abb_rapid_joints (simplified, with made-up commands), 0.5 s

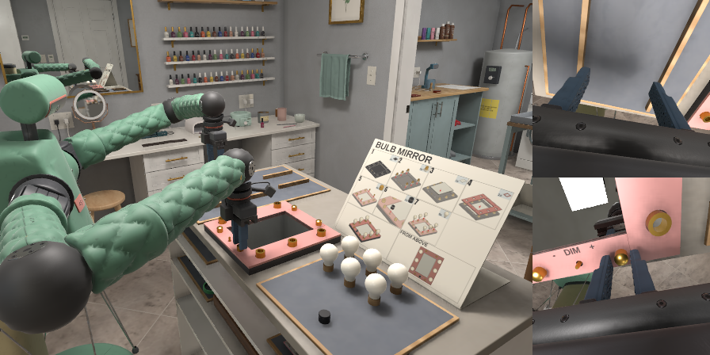R joints -33 103 43 127 105 -90 36, 556 -432 52, 0 0 -100, 17 -98 0, 24. L joints 102 32 -80 116 -73 100 -83, 610 7 133, 0 0 -100, 18 -98 0, 78. Torso joints 489. Base. Camera 308 -1269 552, 34 87 -35, 93 -37 -2
T_ROB_R: MoveAbsJ [-32.8,103.5,43.2,127.5,104.6,-90.4,35.9], v10, fine, tool0;
T_ROB_R: g_MoveTo 24.0;
T_ROB_L: MoveAbsJ [102.5,32.0,-79.9,116.1,-73.4,99.7,-83.2], v10, fine, tool0;
T_ROB_L: g_MoveTo 77.6;
Set_torso [488.9];
Set_base [0.0,0.0,0.0];

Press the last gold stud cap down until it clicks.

T_ROB_R: MoveAbsJ [-32.3,103.5,43.4,127.2,105.1,-90.9,35.7], v20, fine, tool0;
T_ROB_R: g_MoveTo 0.0;
Set_base [0.0,0.1,0.0];
